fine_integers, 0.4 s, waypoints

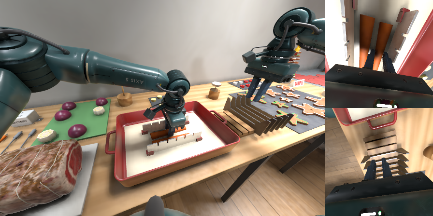R 449 -356 151, 1 1 -100, 97 26 1, 18. L 424 -50 20, 14 4 -99, 96 25 15, 23. Base. Head -3 34. Camera 117 -5 338, 82 -5 -56, -5 -100 0
44886,-35572,15069,-19141,-24907,-170,1758,42357,-4984,2005,18572,24160,1757,2329,0,0,0,-548,6001

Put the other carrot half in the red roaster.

44908,-35537,15048,-19120,-24826,-92,1758,42374,-4964,2225,18550,24183,1830,3829,-29,6,0,-544,6000
